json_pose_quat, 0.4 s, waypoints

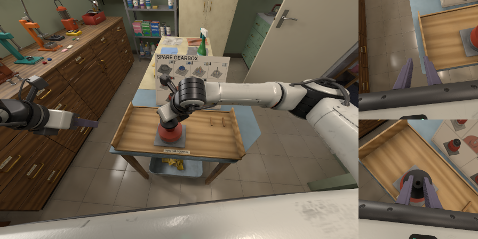R 477 9 163, 44 25 -86, 50 -87 0, 27. L 451 318 189, 49 -11 -87, -21 -98 0, 30. Base. Head -5 52. Camera 145 -7 572, 61 -6 -79, -9 -100 0
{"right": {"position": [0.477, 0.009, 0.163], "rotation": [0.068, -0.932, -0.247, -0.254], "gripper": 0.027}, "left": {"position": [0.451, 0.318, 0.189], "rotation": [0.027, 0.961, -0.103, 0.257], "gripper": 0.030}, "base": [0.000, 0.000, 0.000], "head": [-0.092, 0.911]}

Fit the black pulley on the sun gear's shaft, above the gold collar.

{"right": {"position": [0.477, 0.009, 0.154], "gripper": 0.000}}
